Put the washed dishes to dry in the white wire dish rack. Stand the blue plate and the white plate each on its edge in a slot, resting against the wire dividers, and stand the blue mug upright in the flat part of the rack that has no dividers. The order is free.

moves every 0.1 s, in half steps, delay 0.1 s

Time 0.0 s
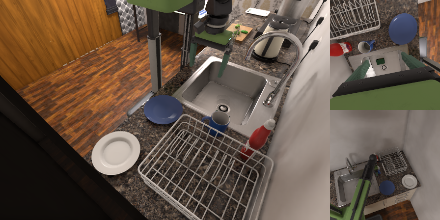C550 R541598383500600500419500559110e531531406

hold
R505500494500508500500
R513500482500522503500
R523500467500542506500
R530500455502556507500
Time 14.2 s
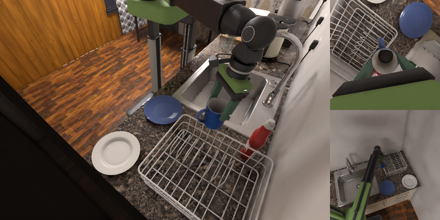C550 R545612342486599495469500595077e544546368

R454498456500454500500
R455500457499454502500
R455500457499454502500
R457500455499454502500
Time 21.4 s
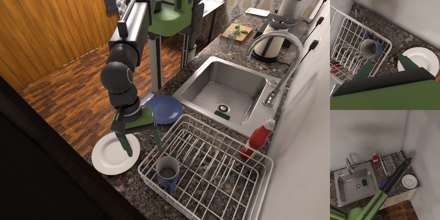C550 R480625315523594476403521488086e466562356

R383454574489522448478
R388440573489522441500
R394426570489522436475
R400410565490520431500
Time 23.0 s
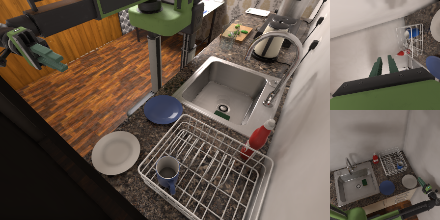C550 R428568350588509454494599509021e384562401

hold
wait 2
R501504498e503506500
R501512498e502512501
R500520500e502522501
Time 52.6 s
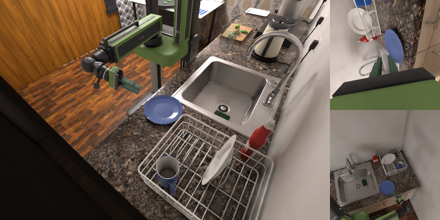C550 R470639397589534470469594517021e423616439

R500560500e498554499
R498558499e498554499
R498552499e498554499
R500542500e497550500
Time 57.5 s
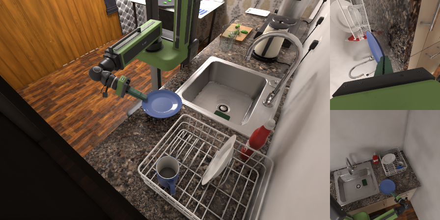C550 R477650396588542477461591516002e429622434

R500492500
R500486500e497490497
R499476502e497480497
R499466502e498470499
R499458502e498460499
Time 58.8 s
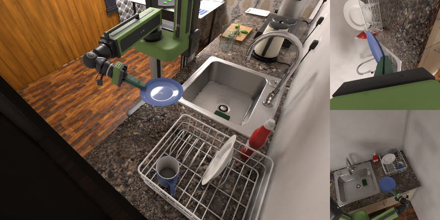C550 R477629396589540477463591516002e429602434

R500434500e497446497
R500436500e497446497
R500436500e497446497
R500436500e497446497
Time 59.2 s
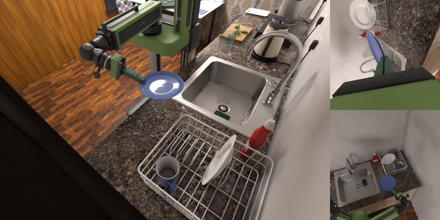C550 R477619396589540477463591516002e429592434

R500436500e497446497
R500434500e497446497
R500434500e497446497
R500434500e496446499
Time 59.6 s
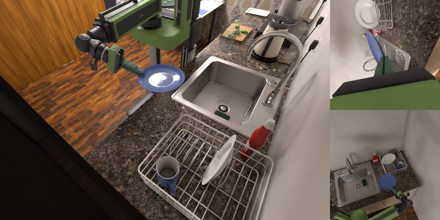C550 R477609396589540477463591516002e429582434

R499434502e496446499
R499432502e496446499
R500436500e497446497
R500436500e497446497
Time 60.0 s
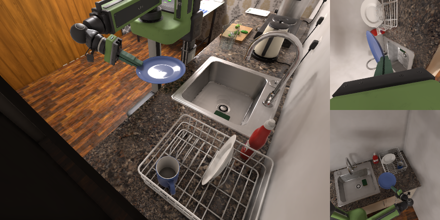C550 R477598397589540477463592516002e429572434

R500436500e497446497
R500434500e497446497
R500436500e497446497
R500434500e497446497
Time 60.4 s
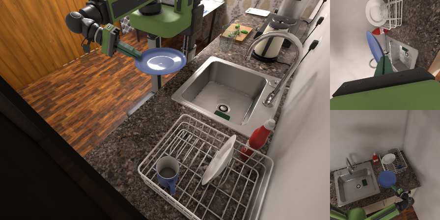C550 R477589396589540477463591516002e429562434

R500434500e497446497
R500432500e497446497
R498436499e497446497
R498434499e497446497
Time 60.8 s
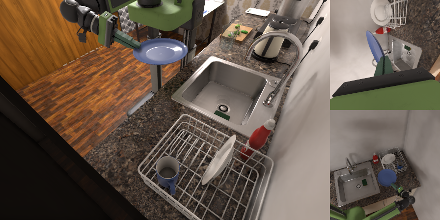C550 R477580396589540477463592516002e429554434

R500436500e497446497
R500436500e498446499
R500436500e498446499
R500436500e497446497
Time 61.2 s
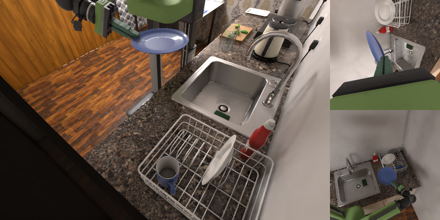C550 R477569396589540477463591516002e429542434

R499438502e498446499
R499442502e498446499
R500448500e500446497
R500456500e500456497
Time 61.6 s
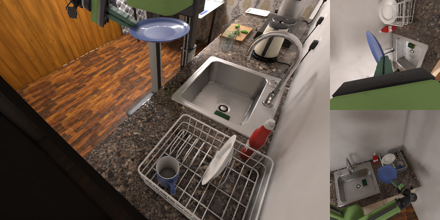C550 R477559396588541477462591516002e429532434

R500466500e500468497
R500476500e498480499
R500484500e498486499
Re498494499
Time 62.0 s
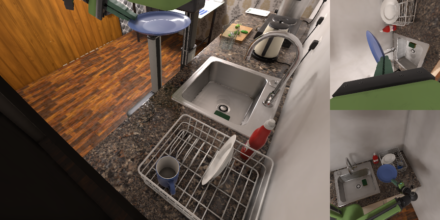C550 R477555396588541477462591516002e429528434

hold
hold
R502512501502498504500
R502532501504496514500
R502556501506494526500
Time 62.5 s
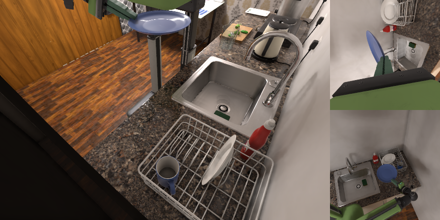C550 R477557396587543478460590517002e430528433

R499574504509492536500
R497586513509488545500
R491592523510482550500
R484588528510478553500
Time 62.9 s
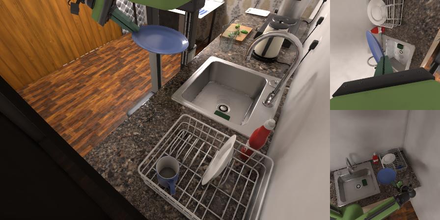C550 R477571398575564486438577518002e437528430

R476580532510474553500
R470570530506470552500
R464560530504468551500
R460548526503466549500
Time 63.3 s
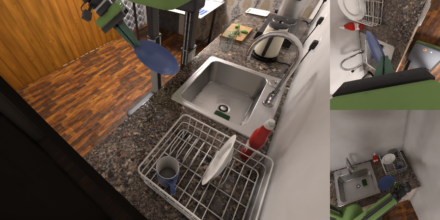C550 R473585403551586500414551509002e447528426

R457538524503462547500
R456528518501460545500
R454522514502456544500
R455512509502454541500
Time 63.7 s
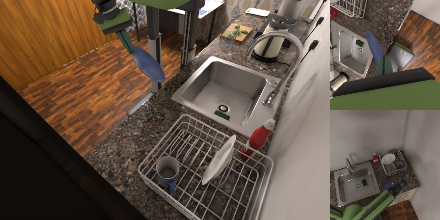C550 R465592407522597510403523488002e457527424

R456504505505452538500
R461498493504452535500
R467494477504450532500
R472492450498448530500
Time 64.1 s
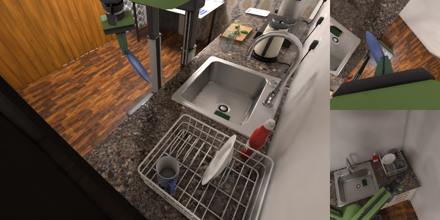C550 R458593408497599515407503464002e464527422

R478490424492448528500
R489490402487446525500
R500488388483444523500
R514486378482442519500
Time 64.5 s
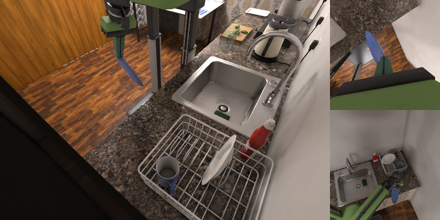C550 R454591394473596505427483434002e474527414

R526486373481442516500
R539484370481442513500
R553484369481442510500
R566484370482440509500
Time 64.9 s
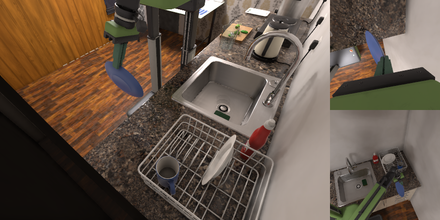C550 R459589372465592484456469415002e482527407

R577484371482440506500
R589484376483438504500
R599486382483438501500
R609486390484438500500
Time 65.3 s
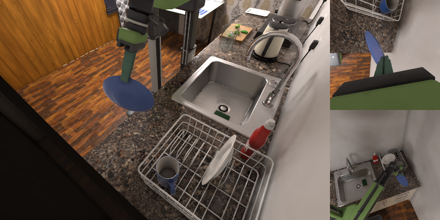C550 R472586350472589463491459409002e490527398

R615486398486438498500
R623486407487438500500
R628486417488438498500
R633488426490438497500
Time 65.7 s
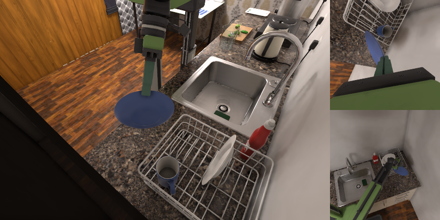C550 R493584332488585449524453415002e498527390

R634490438491438495500
R635490449493436496500
R631490459493438496500
R615492472493446496500
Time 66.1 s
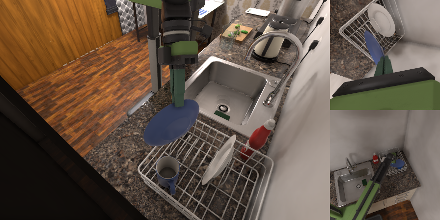C550 R516583321510583445553449432002e506527382

R596494482495454496500
R570496491497466497500
R549496494498476496500
R528496498500486497500
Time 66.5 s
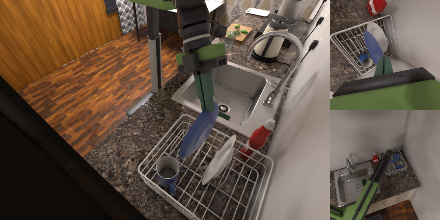C550 R532583318525582448569447450002e510528377

hold
hold
R499496502499500502500
hold
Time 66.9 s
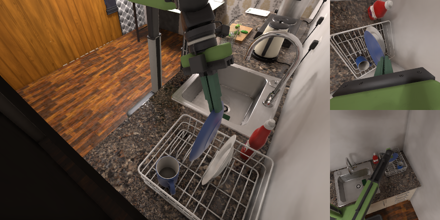C550 R535582318528582450570447453002e511528376

hold
R500500500
R500506500e502508501
R500520500e502522501
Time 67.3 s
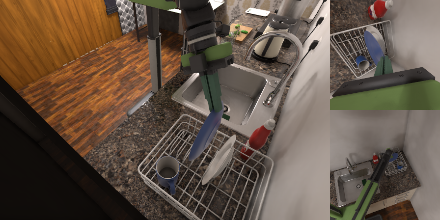C550 R535582318527582450571447453002e511527376

R500538500e502538501
R500554500e501550498
R500566500e504556493
R499566502e504556495
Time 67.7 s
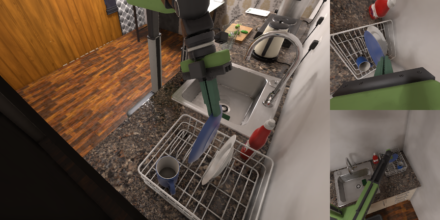C550 R535589318527582450571447453002e511535376

R499564502e503554497
R499560502e502554501
R499562502e501554498
R500560500e501554498
